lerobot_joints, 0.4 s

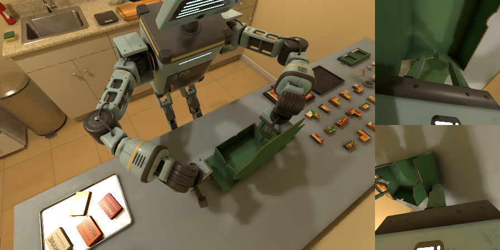R joints 114 44 -90 77 117 -72 26, 592 -205 923, -2 52 -85, 4 -85 -53, 0. L joints 122 23 -94 79 96 -90 -31, 571 118 941, -4 0 -100, -100 -6 4, 60. Torso joints 399. Base. Camera 747 -371 1584, -50 27 -82, 50 87 -2
{"right_j1.pos": 114.3, "right_j2.pos": 43.5, "right_j3.pos": -90.3, "right_j4.pos": 77.3, "right_j5.pos": 116.5, "right_j6.pos": -71.7, "right_j7.pos": 25.6, "right_grip.pos": 0, "left_j1.pos": 121.7, "left_j2.pos": 23.2, "left_j3.pos": -93.5, "left_j4.pos": 78.9, "left_j5.pos": 96.1, "left_j6.pos": -90.1, "left_j7.pos": -30.9, "left_grip.pos": 54, "t1.pos": 398.5, "forward.pos": 0.0, "left.pos": 0.0, "turn_left.pos": 0.0}

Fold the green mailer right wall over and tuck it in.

{"right_j1.pos": 120.5, "right_j2.pos": 38.8, "right_j3.pos": -92.6, "right_j4.pos": 81.9, "right_j5.pos": 112.1, "right_j6.pos": -70.8, "right_j7.pos": 36.5, "right_grip.pos": 11, "left_j1.pos": 120.7, "left_j2.pos": 22.9, "left_j3.pos": -94.1, "left_j4.pos": 78.4, "left_j5.pos": 95.8, "left_j6.pos": -89.6, "left_j7.pos": -31.4, "left_grip.pos": 55, "t1.pos": 398.0, "forward.pos": 0.1, "left.pos": 0.1, "turn_left.pos": 0.0}
